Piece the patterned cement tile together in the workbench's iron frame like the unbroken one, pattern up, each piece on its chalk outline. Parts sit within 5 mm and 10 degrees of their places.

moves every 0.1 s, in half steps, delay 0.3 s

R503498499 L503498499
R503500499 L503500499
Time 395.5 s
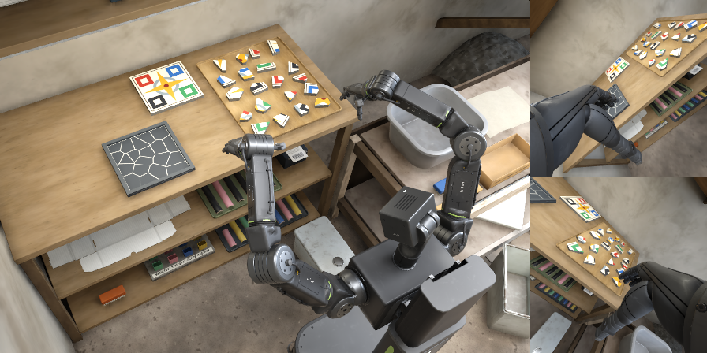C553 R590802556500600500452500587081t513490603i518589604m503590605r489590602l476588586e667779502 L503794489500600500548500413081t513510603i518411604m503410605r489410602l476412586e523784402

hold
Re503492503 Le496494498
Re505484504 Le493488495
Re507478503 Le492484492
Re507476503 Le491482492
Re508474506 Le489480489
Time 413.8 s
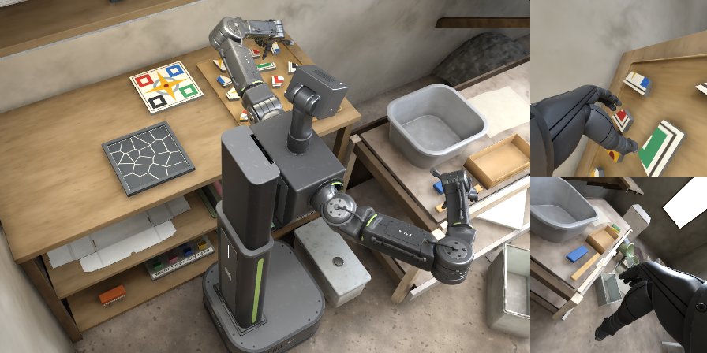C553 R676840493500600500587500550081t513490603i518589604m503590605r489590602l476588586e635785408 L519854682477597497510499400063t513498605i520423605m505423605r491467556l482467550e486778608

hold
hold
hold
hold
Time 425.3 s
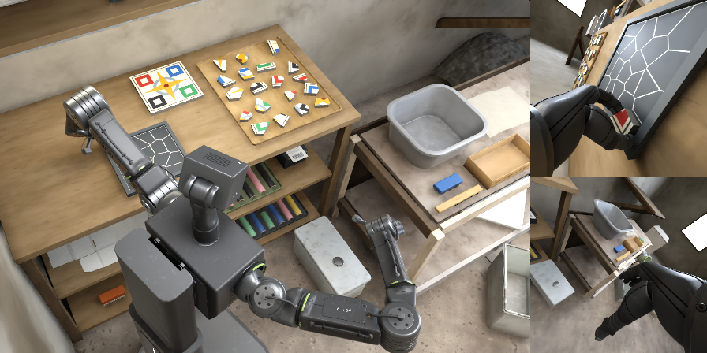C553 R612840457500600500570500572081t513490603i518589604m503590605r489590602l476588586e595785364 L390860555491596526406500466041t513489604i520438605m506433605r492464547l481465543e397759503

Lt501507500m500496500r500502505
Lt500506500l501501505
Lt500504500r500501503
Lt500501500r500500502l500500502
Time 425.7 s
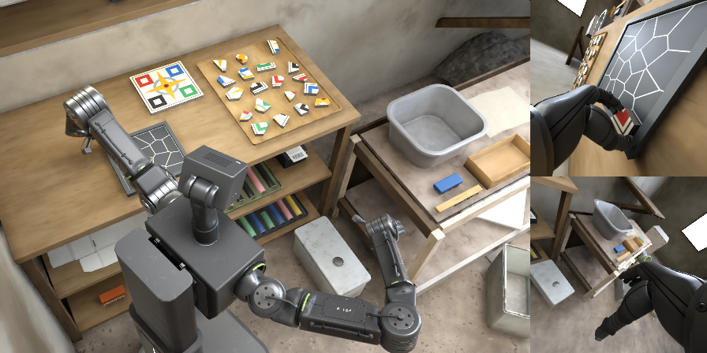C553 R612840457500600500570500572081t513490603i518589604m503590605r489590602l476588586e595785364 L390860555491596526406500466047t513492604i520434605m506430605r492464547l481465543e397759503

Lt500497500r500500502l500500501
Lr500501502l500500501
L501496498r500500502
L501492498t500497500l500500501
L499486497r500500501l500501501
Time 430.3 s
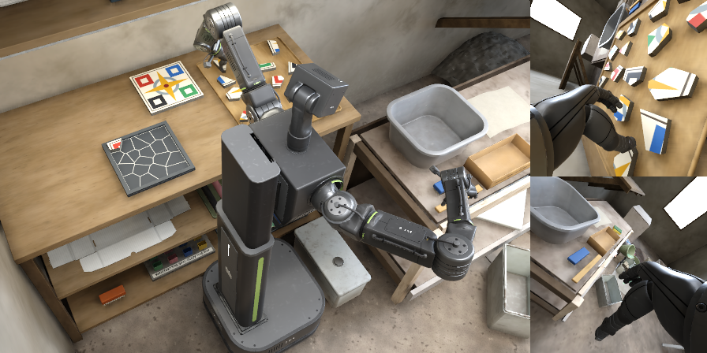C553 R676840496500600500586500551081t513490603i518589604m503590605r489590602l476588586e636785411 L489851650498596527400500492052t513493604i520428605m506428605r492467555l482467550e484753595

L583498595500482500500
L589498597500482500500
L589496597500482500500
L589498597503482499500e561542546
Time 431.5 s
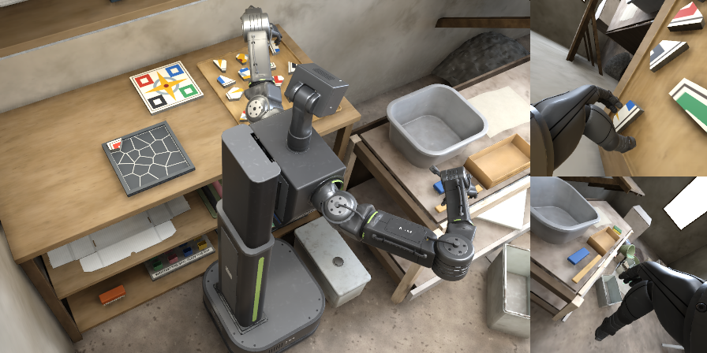C553 R676840496500600500586500551081t513490603i518589604m503590605r489590602l476588586e636785411 L529855696490597523407499464052t513493604i520428605m506428605r492467555l482467550e510774615

hold
hold
hold
hold
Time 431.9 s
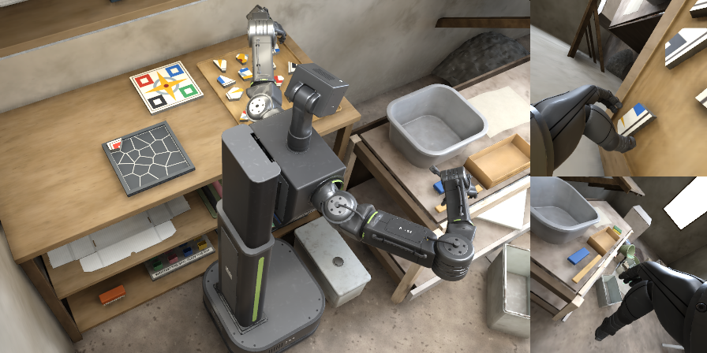C553 R676840496500600500586500551081t513490603i518589604m503590605r489590602l476588586e636785411 L532857700490597523407499462052t513493604i520428605m506428605r492467555l482467550e515782617

L500498496
hold
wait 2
L502508496t500496500i500503500m500503500
L504518495501500498500t500494500i500505500m500505500
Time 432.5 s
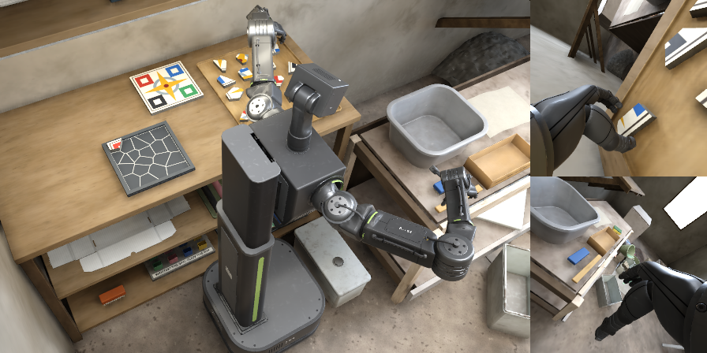C553 R676840496500600500586500551081t513490603i518589604m503590605r489590602l476588586e636785411 L532857700490597524407499462052t513493604i520428605m506428605r492467555l482467550e514781617

L502524496i500505500
L499524497t500495500i500505500m500505500
L499516497t500496500i500505500m500505500
L499510497t500496500i500505500m500505500
Lt500496500i500505500m500505500
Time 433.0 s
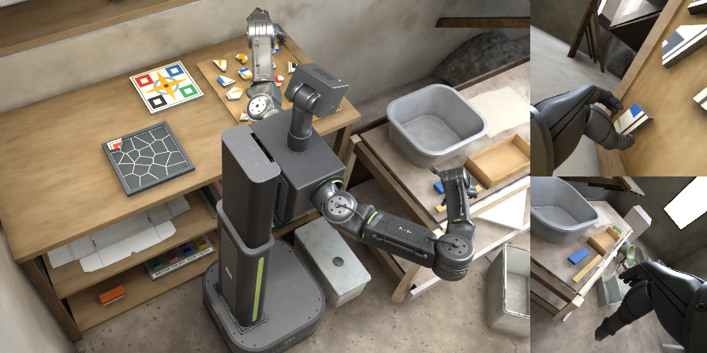C553 R676840496500600500586500551081t513490603i518589604m503590605r489590602l476588586e636785411 L533860700490597524407500462043t513489604i520432605m506433605r492467555l482467550e514783618

Li500505500m500505500
Lt500501500i500505500m499500500
Li500505500m500499500
Lt500496500i500501500m500502500
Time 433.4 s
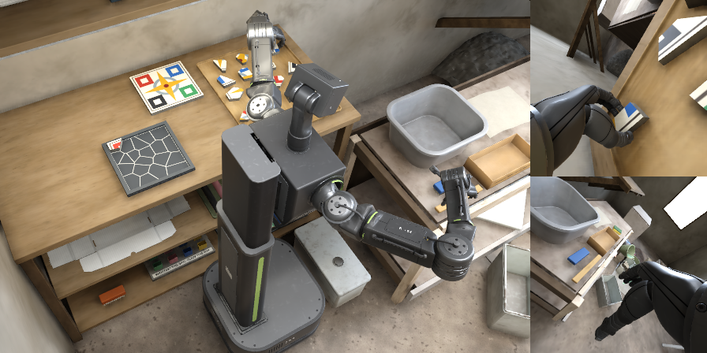C553 R676840496500600500586500551081t513490603i518589604m503590605r489590602l476588586e636785411 L533863700490597524407500462034t513484604i520438605m506438605r492467555l482467550e514785618

Lt501488498i499503499m500506498r500499499l501500499
Lt501482497i499505499m500508498r500500497l501500498
hold
Li499508498m500508498l501500498
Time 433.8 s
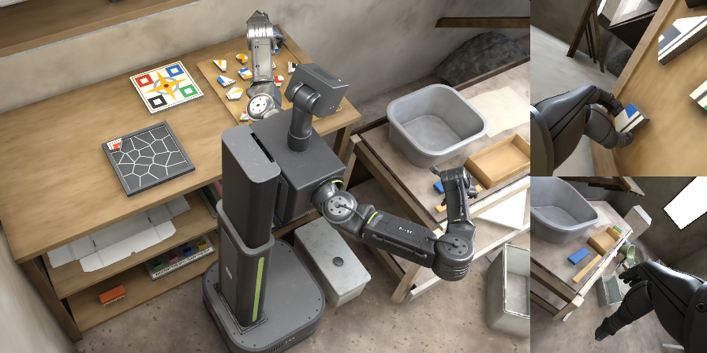C553 R676840496500600500586500551081t513490603i518589604m503590605r489590602l476588586e636785411 L533863700490597524407500462033t513486604i520442606m505438605r492467555l482467550e514785618

Lr500500498l500500498
L501488498502502501500r500500498
L499474497
L499462497r500500498l500499498
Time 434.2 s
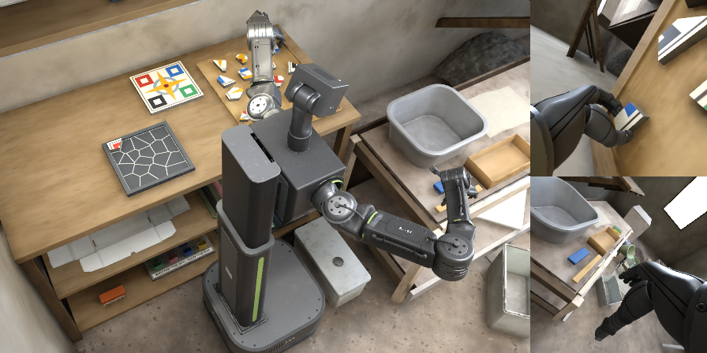C553 R676840496500600500586500551081t513490603i518589604m503590605r489590602l476588586e636785411 L533863700490597524407500462030t513483604i520441605m506439605r492467552l483467547e514785618

L500456496
L500456496
L499460497r499499498l500499498
L499468497
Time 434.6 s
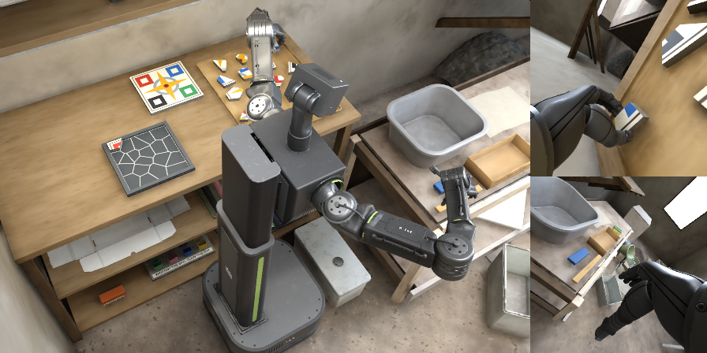C553 R676840496500600500586500551081t513490603i518589604m503590605r489590602l476588586e636785411 L533858700490596525407500463030t513483604i520441605m506440605r492467550l482467545e514783617

L499478497
hold
Lr500499499l500499499
hold
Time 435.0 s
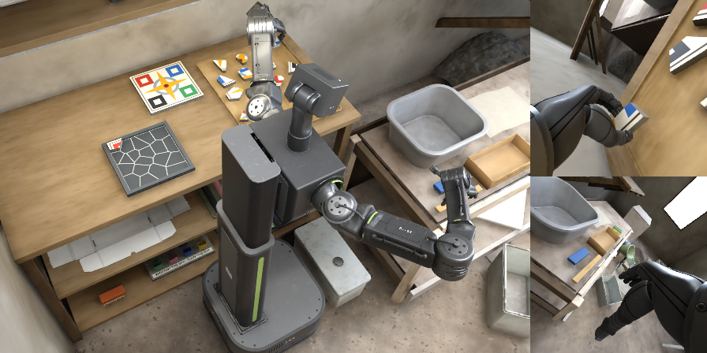C553 R676840496500600500586500551081t513490603i518589604m503590605r489590602l476588586e636785411 L533852700490596525407500463030t513483604i520441605m506440605r491466548l482466543e514778616

hold
B499496504
B496485515
L501494494 B492471530
B490458543
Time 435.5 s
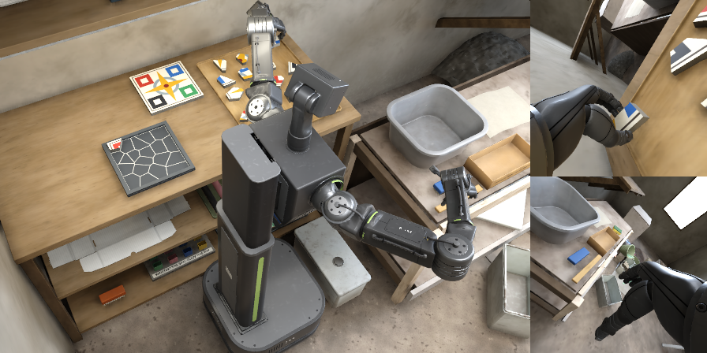C553 R676840496500600500586500551081t513490603i518589604m503590605r489590602l476588586e636785411 L533852700490596525407500463030t513483604i520441605m506440605r492465547l482465542e514777616

B488449551
B487446554
B488449552
B490458544
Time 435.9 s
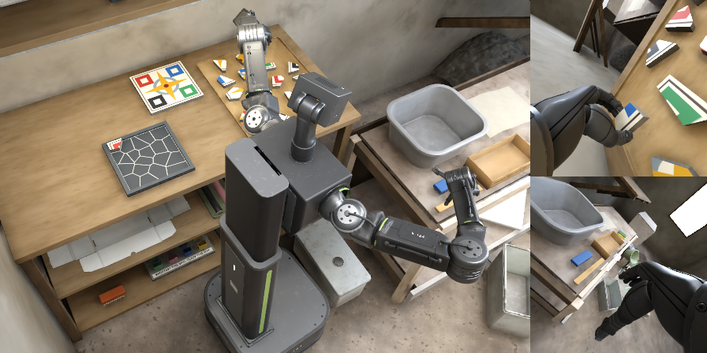C553 R679839497500600500581500559081t513490603i518589604m503590605r489590602l476588586e645785408 L515851685488596523411500454030t513483604i520441605m506440605r492465547l482465542e507776603

B493470531
B497485515
hold
hold
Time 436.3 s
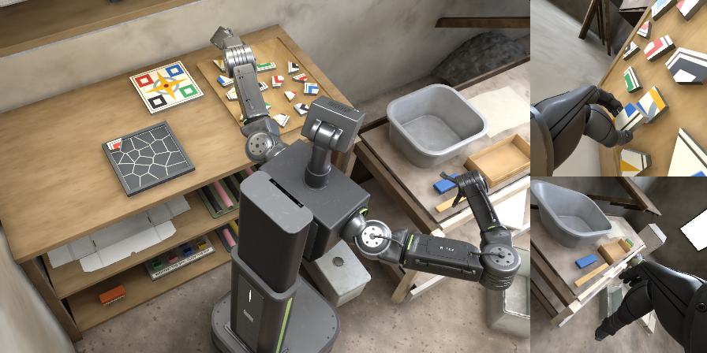C553 R684840497500600500571500570081t513490603i518589604m503590605r489590602l476588586e663785406 L494851660484596522419500441030t513483604i520441605m506440605r492465547l482465542e497777577

hold
hold
hold
hold
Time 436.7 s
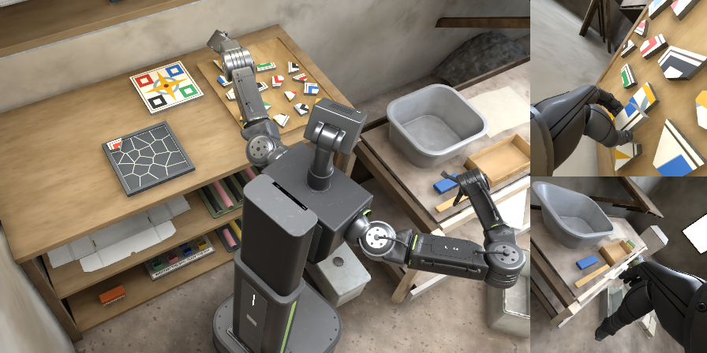C553 R684840499500600500570500571081t513490603i518589604m503590605r489590602l476588586e667785406 L492852659484597521420500440030t513483604i520441605m506440605r492465547l482465542e496777572

hold
hold
hold
hold
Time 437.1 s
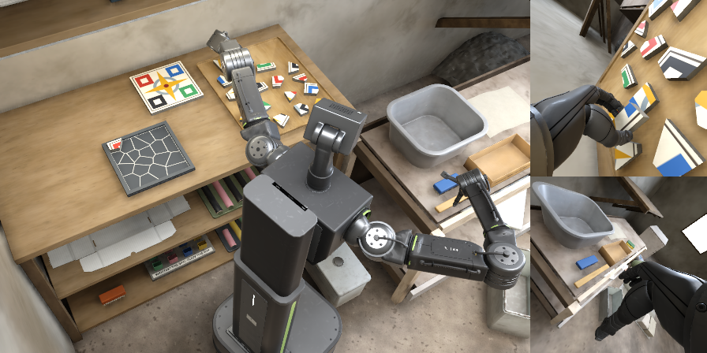C553 R684840498500600500570500571081t513490603i518589604m503590605r489590602l476588586e667785406 L492851658484596521420500440030t513483604i520441605m506440605r492465547l482465542e496777572

L493494482500486500500
L483494464500468500500
L467494440500446500500
L456494420500430500500
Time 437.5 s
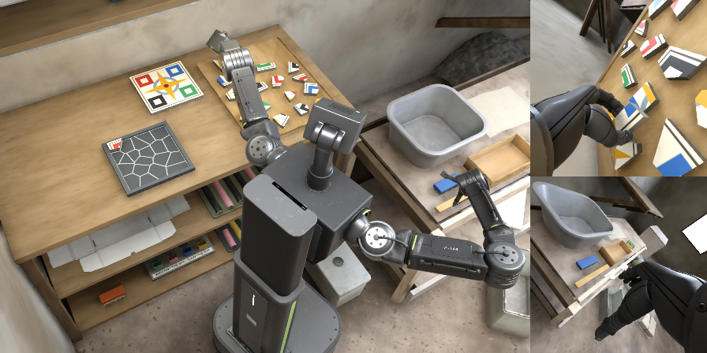C553 R684840498500600500570500571081t513490603i518589604m503590605r489590602l476588586e667785406 L492851658484596521420500440030t513483604i520441605m506440605r492465547l482465542e496777572

L449494411500420500500
L446496407500416500500
L444498406497414501500
L447498405497414501500
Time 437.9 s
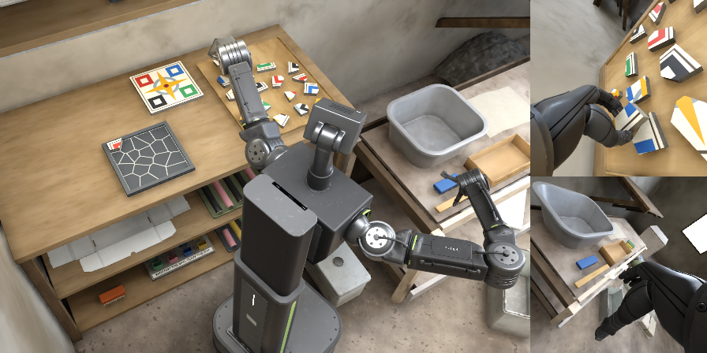C553 R684840498500600500570500571081t513490603i518589604m503590605r489590602l476588586e667785406 L486851648479596515445501416030t513483604i520441605m506440605r492465547l482465542e493765567

L447498405497414501500
L446498407498416499500
L444500406497416501500
L445498409499416502500
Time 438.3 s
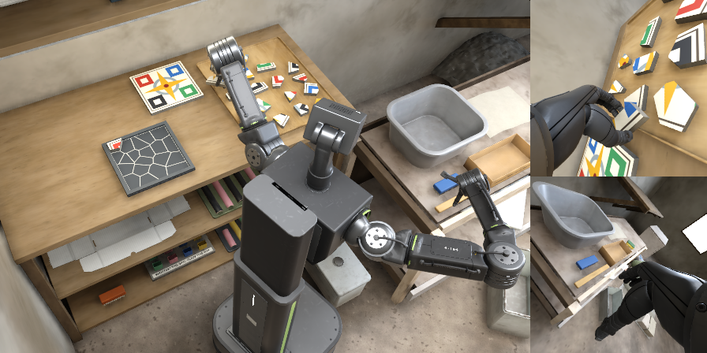C553 R684840498500600500570500571081t513490603i518589604m503590605r489590602l476588586e667785406 L476851631474597502495501400030t513483605i520441605m506440605r492465547l482465542e487755557

L445498409499414502500e518480493
L445498409499414502500e519484495
L444498408498414499500e514488497
L443498410498414499500
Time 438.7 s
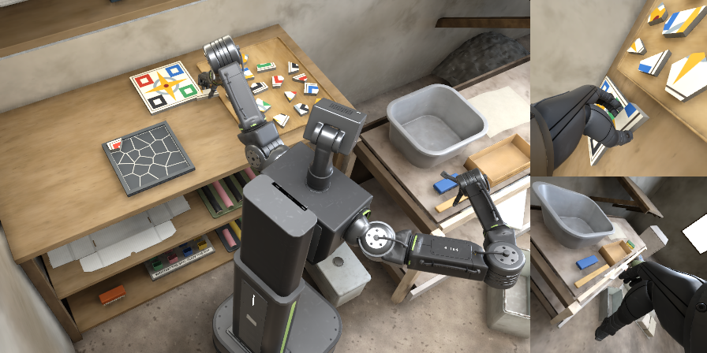C553 R684840498500600500570500571081t513490603i518589604m503590605r489590602l476588586e667785406 L467851614477597489546500411030t513483605i520441605m506440605r492465547l482465542e485750552

L443498410498416499500
L443500410499416502500
L444498408499414502500
L444500408499414502500
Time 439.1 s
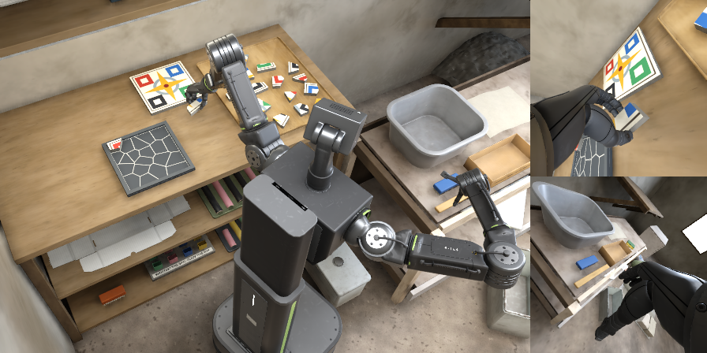C553 R684840498500600500570500571081t513490603i518589604m503590605r489590602l476588586e667785406 L457851597487597478585500447030t513483605i520441605m506440605r492465547l482465542e487747550

L444502408498414499500
L443508410498416499500
L447512416500422500500
L454516426499432502500
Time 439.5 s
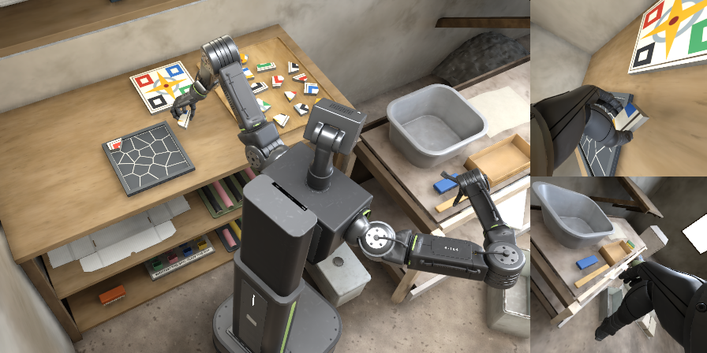C553 R684840498500600500570500571081t513490603i518589604m503590605r489590602l476588586e667785406 L448851581500597475600500498030t513483605i520441605m506440605r492465547l482465542e484747548

L464516443499448502500
L472512458499462502500
L484506476499478502500
hold
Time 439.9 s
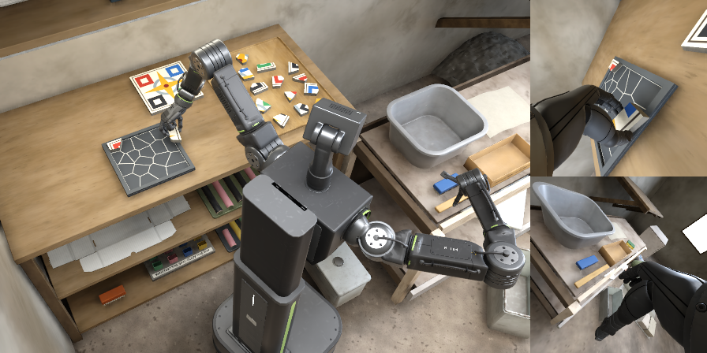C553 R684840498500600500570500571081t513490603i518589604m503590605r489590602l476588586e667785406 L440854566512597477590499543030t513483605i520441605m506440605r492465547l482465542e478750546

hold
L499498497500500500500
hold
hold
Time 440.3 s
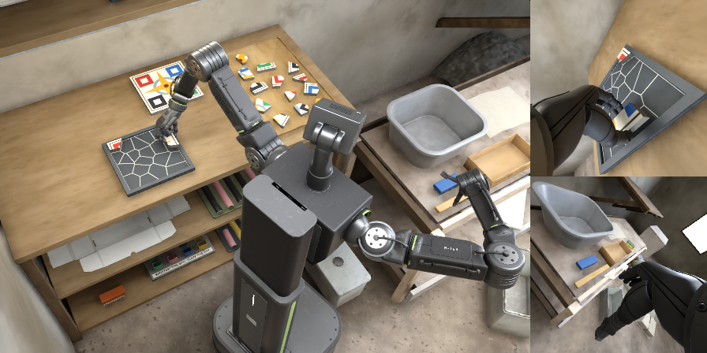C553 R684840498500600500570500571081t513490603i518589604m503590605r489590602l476588586e667785406 L437855562514597478584500555030t513483605i520441605m506440605r492465547l482465542e476752546

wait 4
Li500507499m499508498r500499500
L498498499
hold
hold
L499500497
hold
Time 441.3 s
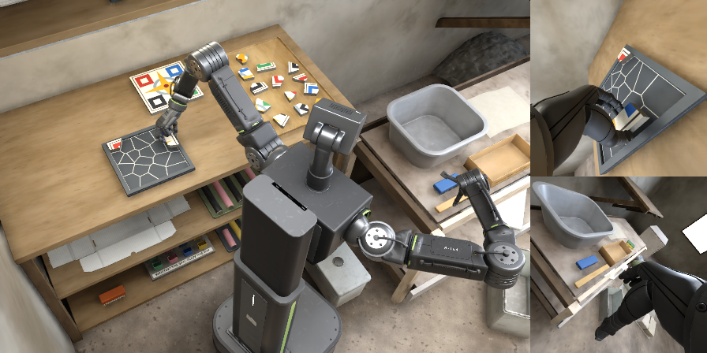C553 R684840498500600500570500571081t513490603i518589604m503590605r489590602l476588586e667785406 L437855562514597478584500555030t513483605i520441606m505440606r492464547l482465542e476752546

hold
L499502497500498500500
L499506497501496498500
L499512497
L499516497
L499520497500500500500
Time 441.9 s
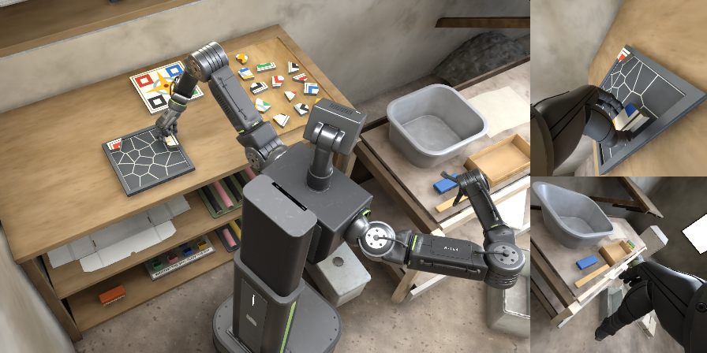C553 R684840498500600500570500571081t513490603i518589604m503590605r489590602l476588586e667785406 L437855562514597478584500555030t513483605i521441606m505440606r492464547l482465542e476753546

L499520497
L499518497
L499510497
hold
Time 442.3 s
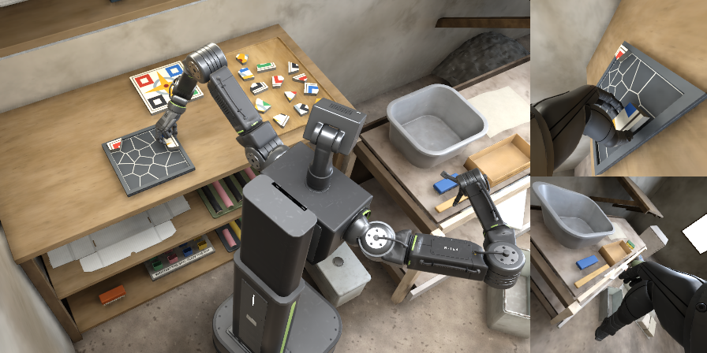C553 R684840498500600500570500571081t513490603i518589604m503590605r489590602l476588586e667785406 L437858562515597479583499556030t513483605i521441606m505440606r492464547l482465542e475755547

Lt502484496i499507498
hold
hold
L501498498
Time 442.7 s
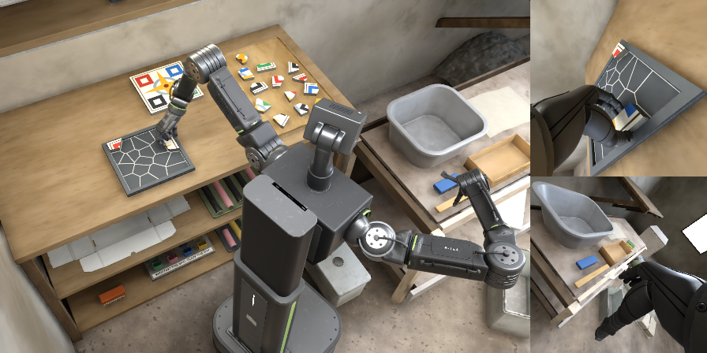C553 R684840498500600500570500571081t513490603i518589604m503590605r489590602l476588586e667785406 L437860562515597479583499556030t513483604i521441606m505440606r492464547l482465542e474756548

L501492498
L499486497
L499482497
L499480497
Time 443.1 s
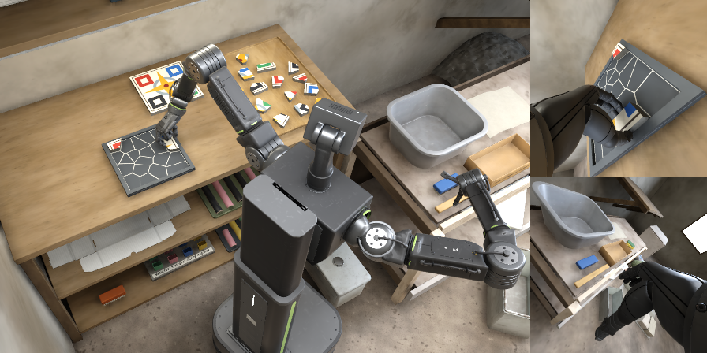C553 R684840498500600500570500571081t513490603i518589604m503590605r489590602l476588586e667785406 L437860562515597479583499556030t513483604i520441605m505440606r492464547l482465542e474756548

L501482498
L501486498
L501490498
hold
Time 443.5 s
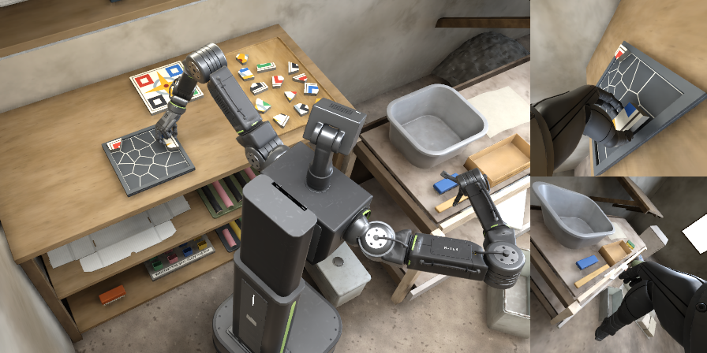C553 R684840498500600500570500571081t513490603i518589604m503590605r489590602l476588586e667785406 L437858562515597479583499556030t513483604i520441605m505440606r492464547l482465542e475754547

L499496497
hold
hold
hold
